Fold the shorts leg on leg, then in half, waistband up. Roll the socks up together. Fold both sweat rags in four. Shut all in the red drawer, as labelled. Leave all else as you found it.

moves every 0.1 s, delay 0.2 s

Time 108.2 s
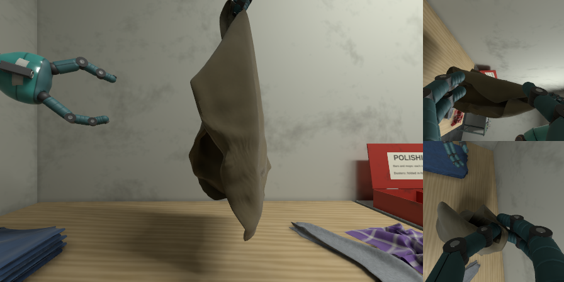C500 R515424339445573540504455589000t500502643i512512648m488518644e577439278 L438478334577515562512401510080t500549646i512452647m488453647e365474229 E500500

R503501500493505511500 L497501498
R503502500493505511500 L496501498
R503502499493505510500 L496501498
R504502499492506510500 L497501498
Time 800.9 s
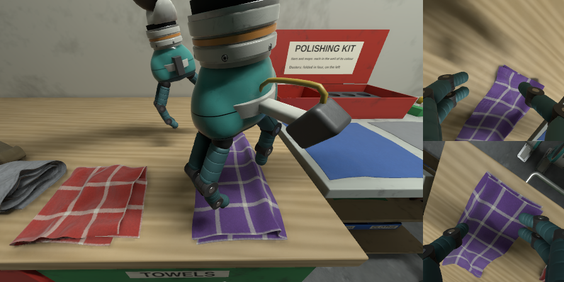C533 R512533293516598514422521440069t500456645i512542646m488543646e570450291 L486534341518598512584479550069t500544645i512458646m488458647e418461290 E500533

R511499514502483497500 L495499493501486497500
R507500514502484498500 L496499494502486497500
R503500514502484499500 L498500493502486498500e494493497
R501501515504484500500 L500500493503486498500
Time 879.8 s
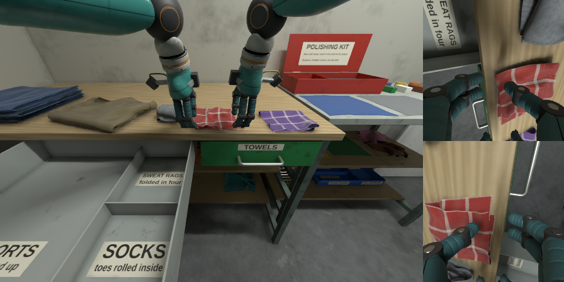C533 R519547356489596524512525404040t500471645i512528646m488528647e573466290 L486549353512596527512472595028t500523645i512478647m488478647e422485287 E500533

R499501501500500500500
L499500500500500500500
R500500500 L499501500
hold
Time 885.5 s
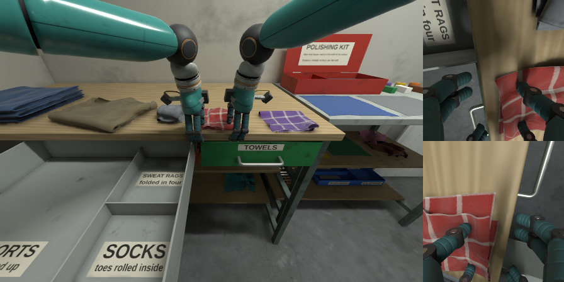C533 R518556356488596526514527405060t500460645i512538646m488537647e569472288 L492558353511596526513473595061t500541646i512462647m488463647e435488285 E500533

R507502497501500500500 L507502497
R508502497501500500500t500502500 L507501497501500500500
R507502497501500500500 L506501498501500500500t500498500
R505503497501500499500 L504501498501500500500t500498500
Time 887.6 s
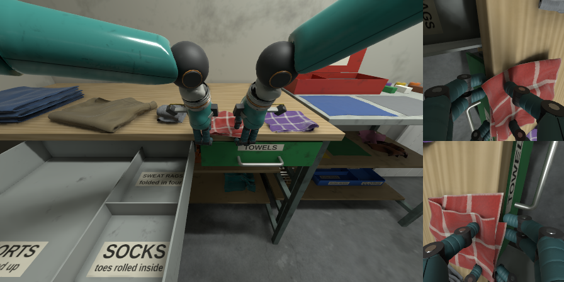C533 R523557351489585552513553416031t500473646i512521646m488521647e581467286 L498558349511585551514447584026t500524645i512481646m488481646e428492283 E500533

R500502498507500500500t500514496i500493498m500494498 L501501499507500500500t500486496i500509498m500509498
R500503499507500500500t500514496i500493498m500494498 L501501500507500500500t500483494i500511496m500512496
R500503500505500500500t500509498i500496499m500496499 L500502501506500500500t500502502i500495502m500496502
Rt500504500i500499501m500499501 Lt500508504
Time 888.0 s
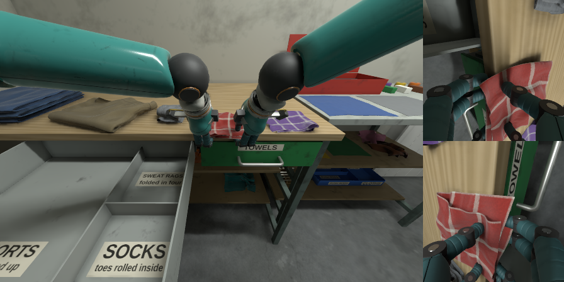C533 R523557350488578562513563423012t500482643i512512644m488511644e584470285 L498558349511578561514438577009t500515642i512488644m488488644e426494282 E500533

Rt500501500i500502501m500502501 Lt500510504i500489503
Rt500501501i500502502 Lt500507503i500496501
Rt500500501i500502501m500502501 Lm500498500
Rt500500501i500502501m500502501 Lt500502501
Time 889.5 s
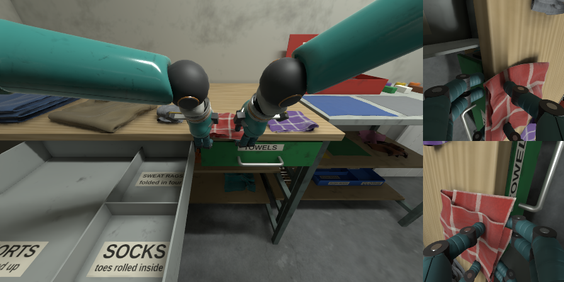C533 R523557350488577563513564425016t500480645i512514646m488513647e584470285 L498559349511576563514436575026t500522645i512479647m488479647e425495282 E500533

R499499500t500520492i500486494m500486494 L501499496499499500500t500495500i500506500m500505500
R499499498t500520491i500486494m500486494 L500499495t500494500i500506500m500505500
R500499497t500515494i500490496m500490496 L500498495t500494500i500506500m500505500
R500499497t500512495i500492497m500494497 L500498496t500494500i500506500m500505500
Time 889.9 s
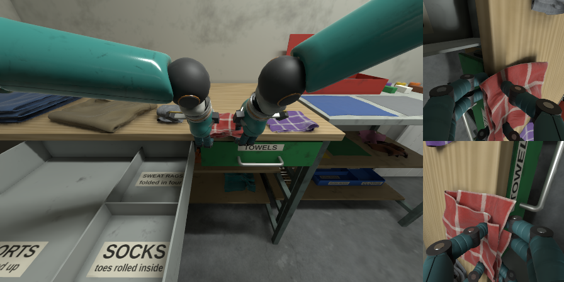C533 R522556349489576564513565425002t500487643i512507644m488506644e584470285 L498558348511577563513436576016t500518646i512485647m488484647e425495282 E500533

R500498497t500513495i500491497m500493498 L500497497t500494500i500506500m500505500
R500497498t500514494i500490496m500492497 L501496498t500493499i500507499m500505500
R500496498m500491496 L501495499t500493499i500507499m500505500
R499496499t500516493i500489495m500489495 L500495500t500493499i500507499m500506499
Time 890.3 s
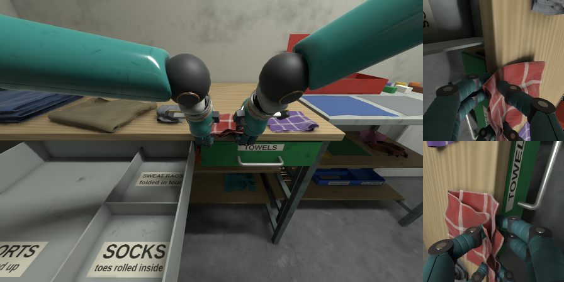C533 R522555348489577564513564425000t500489643i512507644m488506644e584469285 L498557346511577563513436576005t500512646i512491647m488490647e424494282 E500533

R499498499 L500497500t500495499m500506499
Lt500498499i500506499m500507499
Rt500516492i500488495m500488495 Li500503498m500507499
Lt500495498i500504498m500505499
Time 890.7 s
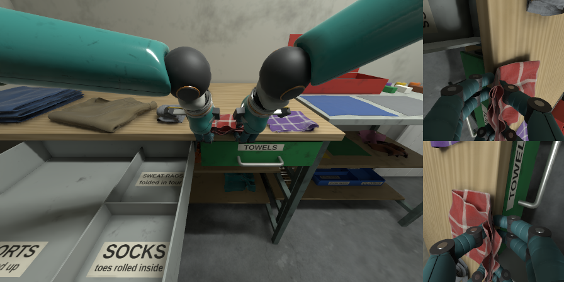C533 R522554347490577563513564424000t500489643i512507644m488506644e585468285 L498555346511577563513436576001t500511647i512494648m488492648e424493282 E500533

Lt500487495i500509496m500507496
Lt500479490i500515493m500513493
Rm500487494 Lt500474486i500520490m500518490
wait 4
L500501499
hold
hold
hold
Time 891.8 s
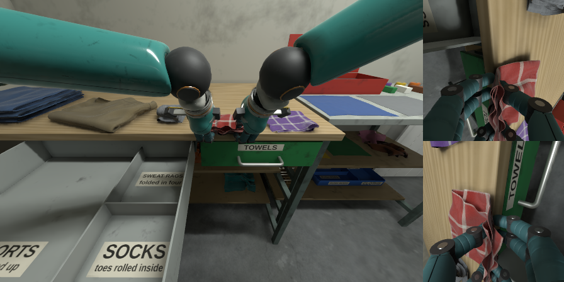C533 R522554347490577563513564424000t500489644i512506645m488506645e585468285 L498555346511577563513436576000t500511647i512494648m488494647e424493282 E500533

R500495501499499500500 L500495501
R500488501498499500500 L500488501498500500500
R500480502497500500500 L500480502497500500500
R500475502495500500500 L499475503496500500500
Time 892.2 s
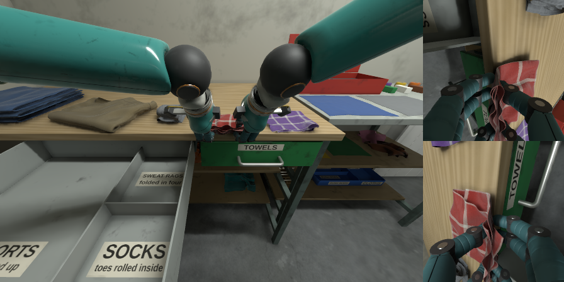C533 R522552348489577563513564424000t500489644i512506645m488506645e585467285 L498553346511577563513436576000t500511647i512494648m488494647e424493282 E500533

R500473502495499500500 L499473502496500500500
R499472502495499500500 L499471501495500499500
R498470501494500500500 L499470501494500500500
R498467501494500500500 L498468501494500500500
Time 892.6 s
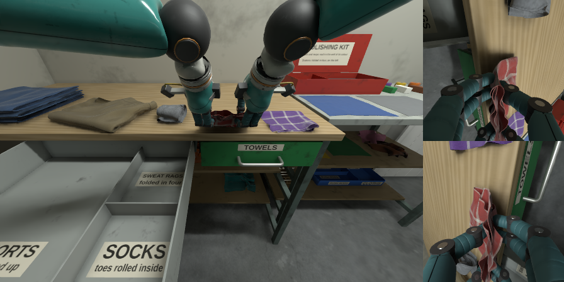C533 R522542348489581557514558420000t500489644i512506645m488506645e585458284 L498543346511581558513441580000t500511647i512494648m488494647e423486284 E500533

R498469500494500500500e497476497 L497468500494500500500
R497472500494500500500 L496472499494500500500
R496478500495500500500 L496479499495500500500
R495485499495501500500 L494485499495500500500
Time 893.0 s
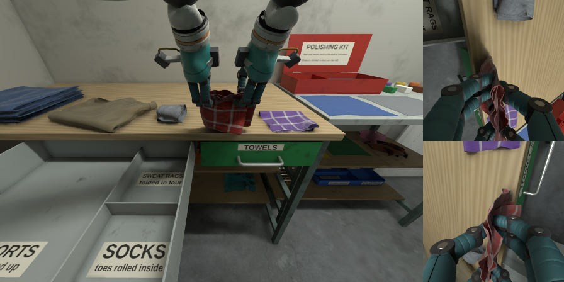C533 R521528348488586550514551415000t500489644i512506645m488506645e585448283 L497529346511586550513448585000t500511647i512494648m488494647e422478285 E500533

R490491496496500500500 L490491496496500500500
R485495493497500500500 L485494493497500500500
R479496489498500500500 L479497490498500500500
R474496487498500500500 L475497487498500500500
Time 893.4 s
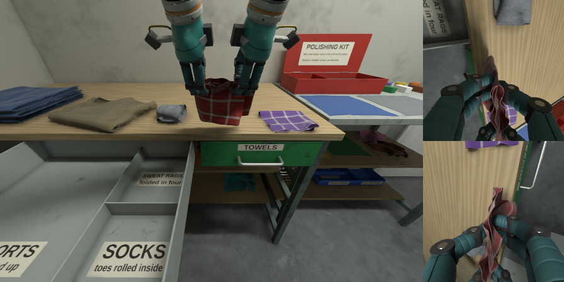C533 R517522346488589544514545412000t500489644i512506645m488506645e582444283 L492523344511589544513454588000t500511647i512494648m488494647e419473285 E500533

R471497486498500500500 L471498486498500500500
R470499486498500499500e476496504 L470499486497500500500
R470499488498500500500e475497504 L471499489
R472499491498500500500e477500503 L472499491498500500500
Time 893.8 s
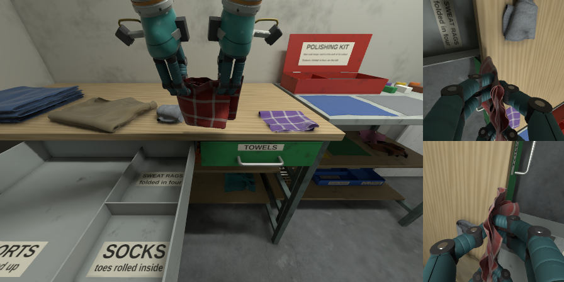C533 R506521341489590541514543411000t500489644i512506645m488506645e576443284 L482522339511590542513457589000t500511647i512494648m488494647e410472282 E500533

R473501494498500500500e477502503 L473501493498500500500
R474501495 L474501496498500500500
R474503496499500500500 L474504497
R474502497 L474503497
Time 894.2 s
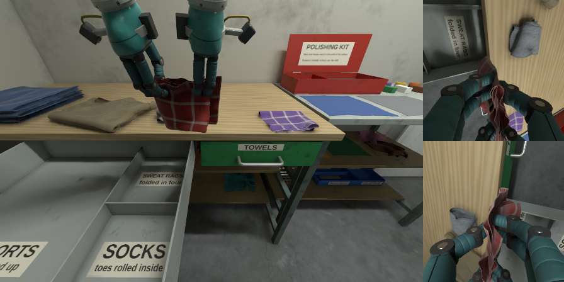C533 R494521337489591539514540409000t500489644i512506645m488506645e566443286 L470522336512591540513459590000t500511647i512494648m488494647e399471276 E500533

R474505497499500500500 L474505497499500501500e482495487
R474506497 L474506498
R473507498499500500500 L474506499499500500500
R474507499 L474506498
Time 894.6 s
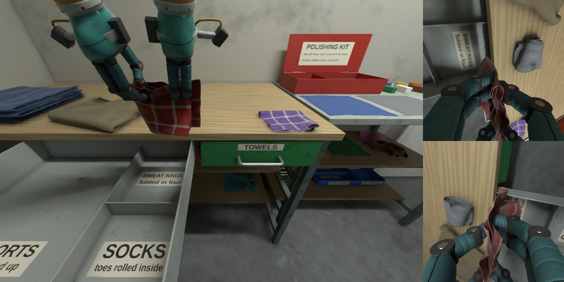C533 R481524338489592537514539409000t500489644i512506645m488506645e554447289 L457526336511592538513460591000t500511647i512494648m488494647e389472273 E500533

R479506499 L478506499499500500500
R485504499499500501500 L485505500
R493503500 L492503500499500500500
R498501500500500500500
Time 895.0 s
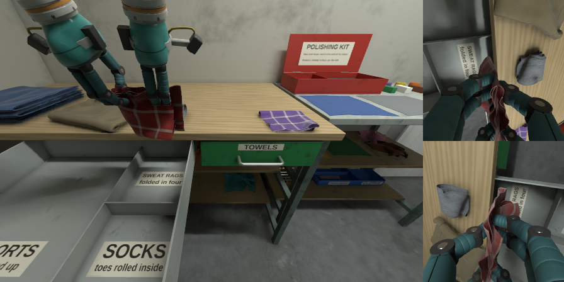C533 R471527337489592537514538408000t500489644i512506645m488506645e544451288 L447528336511592537513461591000t500511647i512494648m488494647e383471267 E500533

hold
hold
hold
hold
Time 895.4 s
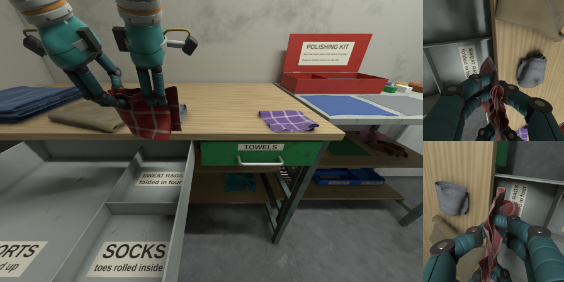C533 R470527337489593536513537408000t500489644i512506645m488506645e542452288 L446529336512592537513462592000t500511647i512494648m488494647e382471266 E500533

hold
R500500501
hold
R500500500
hold
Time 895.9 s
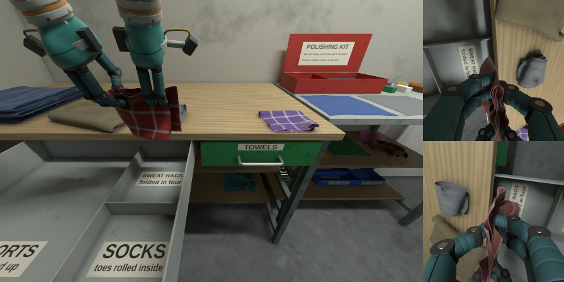C533 R470527338489593536513538408000t500489644i512506645m488506645e542453288 L446529336511592537513462592000t500511647i512494648m488494647e382471266 E500533

hold
R500504502501500500500 L500505502501500500500
R500510505502500500500e497503499 L500511505502500500500
R500518507503500500500e495507500 L500518507503500500500
R500521509505500500500 L500521509505500500500
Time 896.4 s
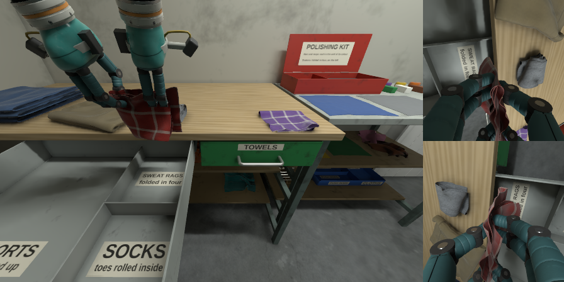C533 R470529338489592537513538409000t500489644i512506645m488506645e542453288 L446530336512592538513461591000t500511647i512494648m488494647e382472266 E500533

R499525508505500500500 L500524509505500501500
R499523508505500500500 L500523509505500501500
R500524508505500500500 L500524508505501500500
R500524507505500500500 L499524507505500500500
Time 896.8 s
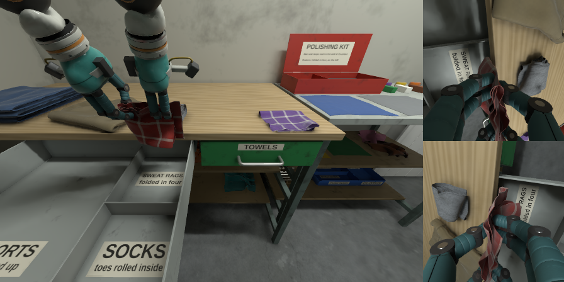C533 R470538342489590543513544411000t500489644i512506645m488506645e540457288 L446539340511589543513455589000t500511647i512494648m488494647e383477267 E500533

R499524506505500500500 L500524507505500500500
R499525506506500500500 L500524506505500500500
R499525505506500500500 L500525505505500500500
R500524504505500500500e492514497 L499524504505500500500
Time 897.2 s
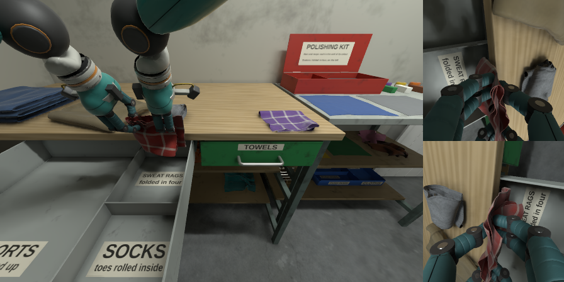C533 R470548345489586550513551415000t500489644i512506645m488506645e537465288 L446550344511586550514449585000t500511647i512494648m488494647e384484267 E500533

R500519503504500500500 L499520503505500500500
R500514502503500500500 L500514502
R499508501 L500507501502500500500
hold
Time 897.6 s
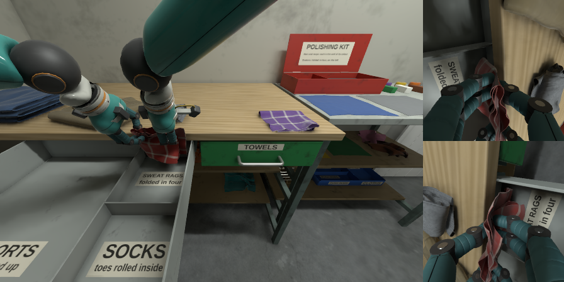C533 R469558347489582556514557419000t500489644i512506645m488506645e533472287 L446560346511582556514443581000t500511647i512494648m488494647e385491265 E500533

hold
hold
hold
hold
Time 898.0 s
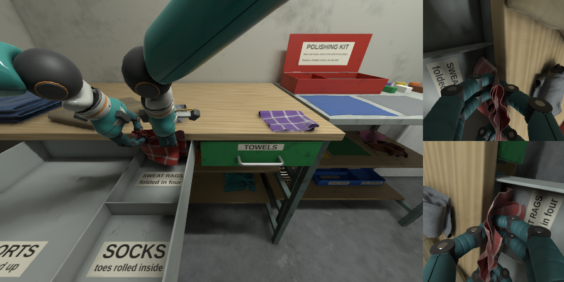C533 R469559347489582556514557419000t500489644i512506645m488506645e533473287 L446560346511582557513442581000t500511647i512494648m488494647e385492265 E500533

hold
hold
hold
hold
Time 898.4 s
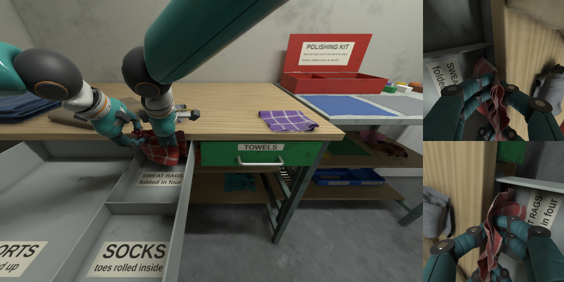C533 R469559347489582556514557419000t500489644i512506645m488506645e533473287 L446560346511582557513442581000t500511647i512494648m488494647e385492265 E500533

hold
hold
L500501500
R500501500 L500502500
R501504500 L500504500499500500500
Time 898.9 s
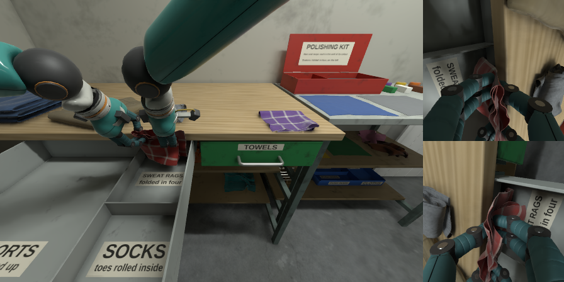C533 R469559347489582556514557419000t500489644i512506645m488506645e533473287 L446560346511582557513442581000t500511647i512494648m488494647e385492265 E500533

R501508499499500501500 L500507500498500500500
R501510499497500501500 L501510500497500500500
R501511499497500500500 L501511499496500500500
R500510498497500500500 L500510499496500500500
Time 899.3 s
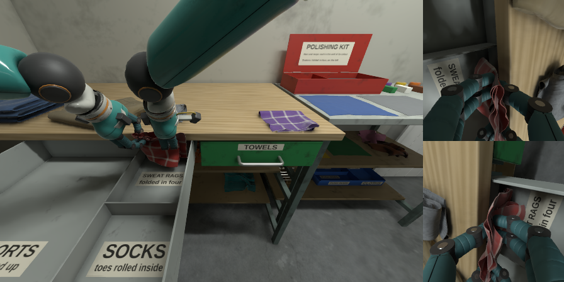C533 R470561347489583555513556418000t500489644i512506645m488506645e533474287 L446563346511583555513444582000t500511647i512494648m488494647e386492265 E500533

R500510496497500500500 L500509497496500500500
R500508494497500500500 L500509493497500500500
R500508491496500500500 L500508491497500500500
R500507489496500500500 L500508489496500500500
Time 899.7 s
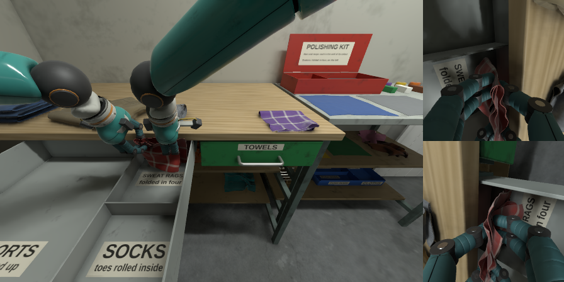C533 R470566346489585551513552416000t500489644i512506645m488506645e533478286 L446567345511586550513449585000t500511647i512494648m488494647e387493266 E500533

R500507489496500500500 L500507490496500500500
R500508491496500500500 L500508490496500500500
R500508491496500500500 L500508491496500500500
R500507491496500500500 L500508491496500500500
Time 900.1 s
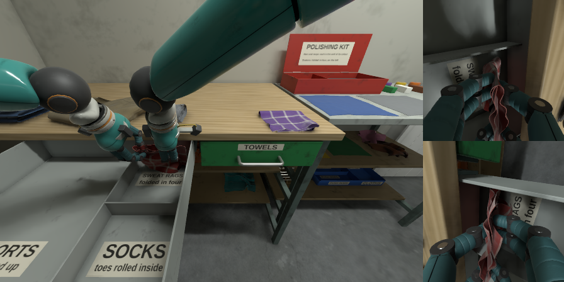C533 R470570341489588545513546412000t500489644i512506645m488506645e534480286 L446571339511589545513454588000t500511647i512494648m488494647e387494266 E500533

R500507492497500500500 L500507492496500500500
R500506494497500500500 L500505494
R500504496 L500503496498500500500
hold
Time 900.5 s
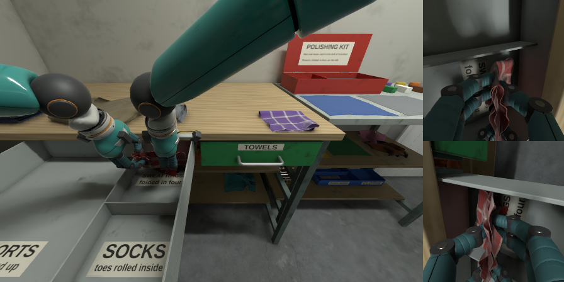C533 R470572338489590541513543410000t500489644i512506645m488506645e534481286 L446574336511591540513458590000t500511647i512494648m488494647e387495265 E500533

hold
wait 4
L500499501
hold
L500500500
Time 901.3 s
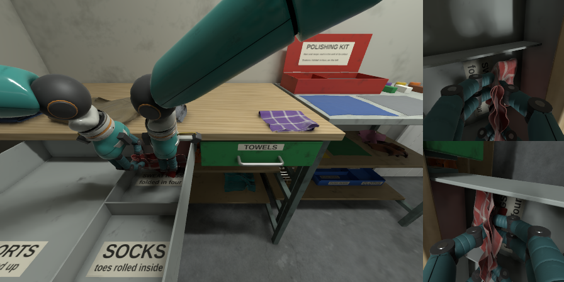C533 R470573337489591540513542410000t500489644i512506645m488506645e534482286 L446574336511591539513460591000t500511647i512494648m488494647e387495265 E500533

hold
R500499500 L500500500
R500495499499500500500 L500495500
R500489499 L500489499
R500483499498500500500 L501483498499500500500
R500479497497500500500e503483503 L501479497497500500500
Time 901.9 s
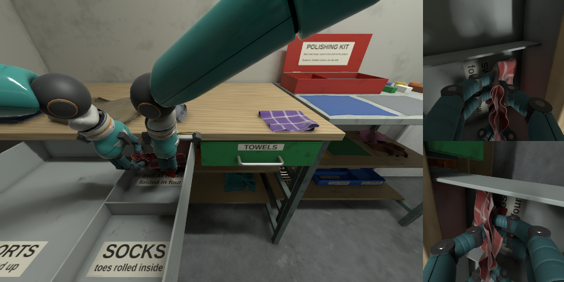C533 R470572337489591540513541410000t500489644i512506645m488506645e534481286 L446573336511591539513460591000t500511647i512494648m488494647e387495265 E500533

R500477496497500500500e503481503 L500478496497500500500
R499478495497500500500e504483503 L500479495497500500500
R500482494496500500500 L500482493497500501500
R501482493496500500500 L500482493497500500500
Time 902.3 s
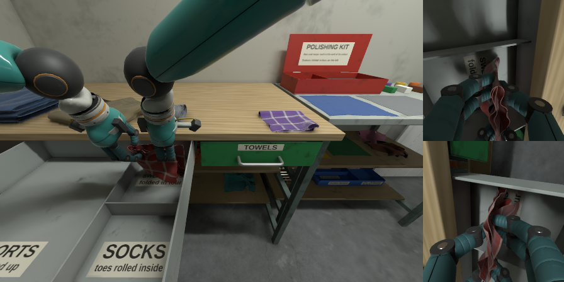C533 R471561334489592537513538409000t500489644i512506645m488506645e538472285 L448563332511592537513462592000t500511647i512494648m488494647e387487264 E500533

R500482491495500500500 L500482492496500500500
R500483488495500499500 L500483488494500500500
R500484485494500500500 L501484484494500500500
R500484483494500500500 L500485482494500500500
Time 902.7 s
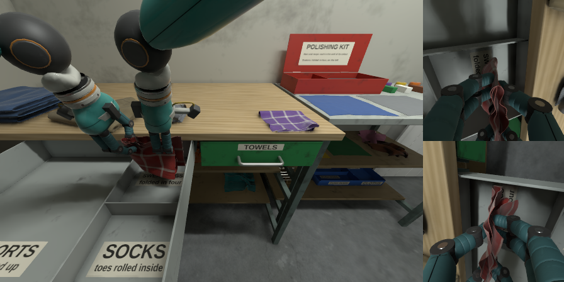C533 R470555332488594531513532406000t500489644i512506645m488506645e539469289 L446557331511594532513467593000t500511647i512494648m488494647e383485266 E500533

R500486481494500500500 L500487480494500500500
R499488479494500500500 L500488480494500500500
R500492479494500500500 L500492479494500500500
R500496479494500500500e502493500 L500496479494500500500
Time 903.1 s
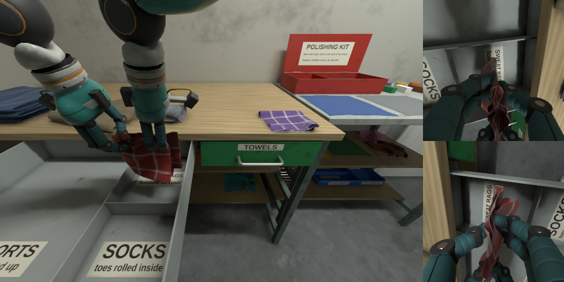C533 R471547323488597523513524404000t500489644i512507645m488506645e543462287 L448548321511597524513475596000t500511647i512494648m488494647e383478262 E500533

R501499478494500500500 L500499478494500500500
R500500476494500500500 L500500476494500500500
R500501475493500500500 L500502476493500500500
R500502476493500499500 L500502476493500500500
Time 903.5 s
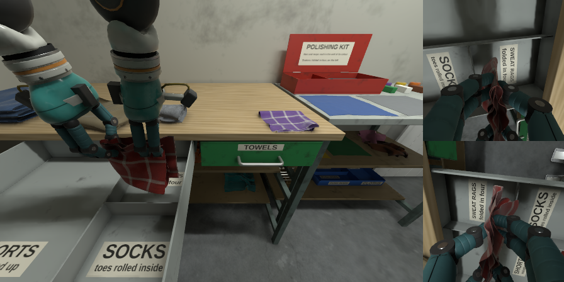C533 R471544313488598515513516402000t500489643i512507645m488506645e545459287 L448546311511598515513483598000t500510647i512494648m488494647e381476260 E500533

R500503480494500500500 L500504480494500500500
R500505483494500500500i500487494 L500506484493500500500
R500511488492500500500 L500512488492500500500
R500518493491500500500 L500518492491500500500
